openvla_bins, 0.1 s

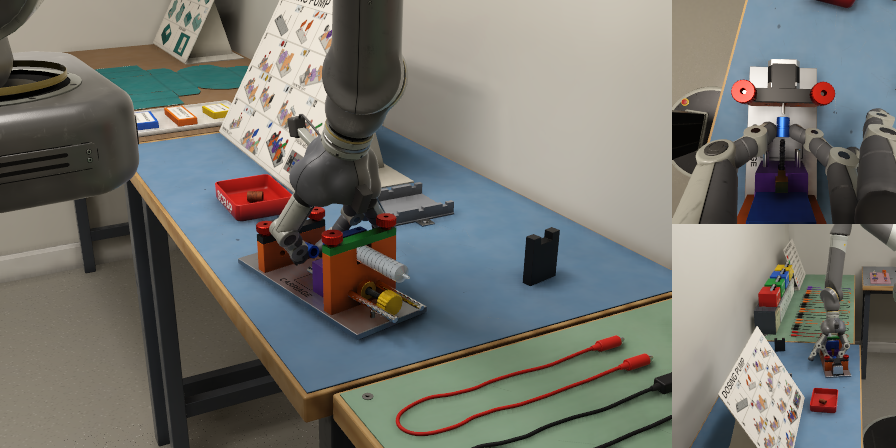R -30 30 1091, -23 71 67, 82 -23 53, 13, tips 0 -21 176, 30 110 169, 0 16 178, -30 100 174. Camera 494, -2 -92 -38

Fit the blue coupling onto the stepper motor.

128 129 129 128 128 128 0 128 128 128 128 128 128 128 128 128 128 128 128
